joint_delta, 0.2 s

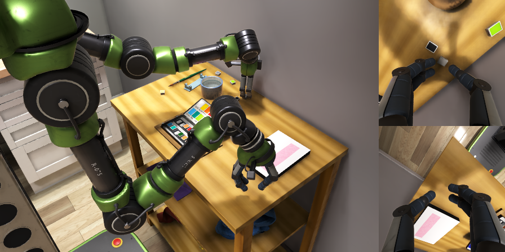R joints 19 0 133 -19 -97 -158, 424 -378 62, 0 0 -100, -65 76 0, 25, tips 0 -21 145, 12 21 147, -12 20 147. L joints -26 55 40 -35 -75 -117, 744 -39 32, 0 0 -100, 83 55 0, 25, tips 0 22 146, 12 -20 146, -12 -20 146. Torso joints 563. Base. Camera -32 -770 771, 43 63 -65, 79 -61 -6

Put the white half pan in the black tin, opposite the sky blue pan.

Rt500499500i500500500m500500500 L500497502499502501500t500500500i500500500m500499501 B500500500
